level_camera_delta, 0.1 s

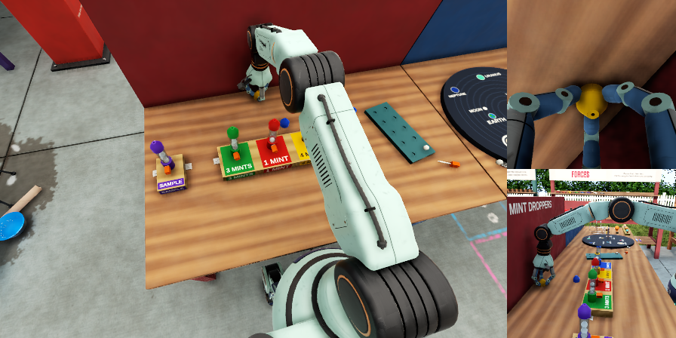R 19 666 696, -2 99 11, -25 -11 96, 26, tips 0 -20 145, 19 11 145, -19 11 145. Base. Head -14 62. Camera 685, 0 88 47, 100 0 0

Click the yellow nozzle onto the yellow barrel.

R503484492500500500485t500529483i465481473m534480474 B500500500 E501500
